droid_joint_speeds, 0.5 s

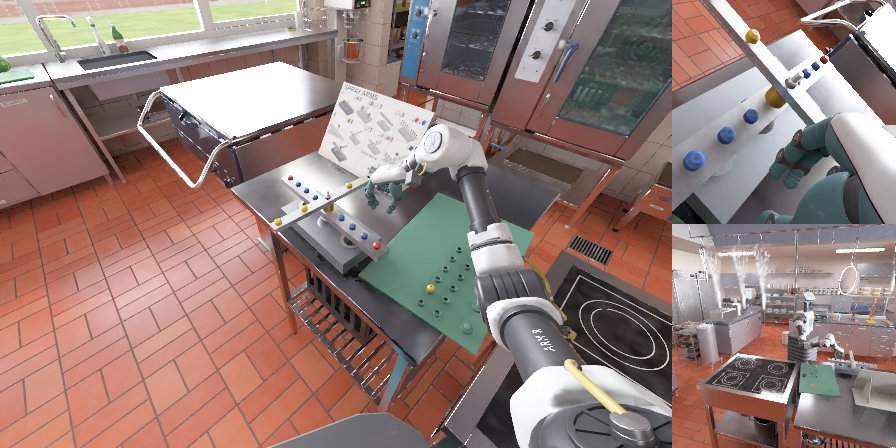R joints 42 34 72 -125 89 135, 565 -305 158, 1 0 -100, 77 64 1, 25, tips 15 27 125, 24 67 126, 6 67 125, -10 40 66, -21 39 59. Torso joints 435. Base. Head -17 44. Camera 72 -29 622, 69 -21 -69, -29 -96 0

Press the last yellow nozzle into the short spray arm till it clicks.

[-0.66, 0.51, 0.35, 0.76, -0.13, -0.38, 0.74, 0.000, 0.000, 0.000, 0.000, 0.000, 0.000, 0.000, 0.000, 0.000, 0.000, 0.000, 0.000, 0.000, 0.000, 0.000, 0.000, 0.000, 0.000, 0.000, 0.00, 0.00]
